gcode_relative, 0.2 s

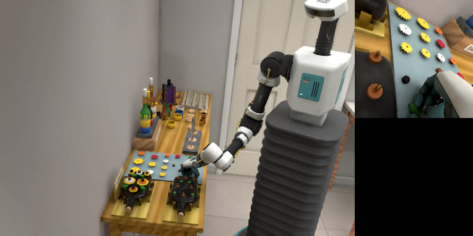R 305 -413 -4, 0 0 -100, -11 -99 0, 3, tips 17 34 106, 18 61 108, 6 43 74, -10 40 65, -21 39 59. Base. Camera 1440 233 977, -75 -48 -45, -55 83 4

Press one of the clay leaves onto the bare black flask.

G91 G1 X0.0 Y0.0 Z0.0 A0.0 B0.0 C0.0 S3.3
M100 (index) -0.1 1.1 0.3
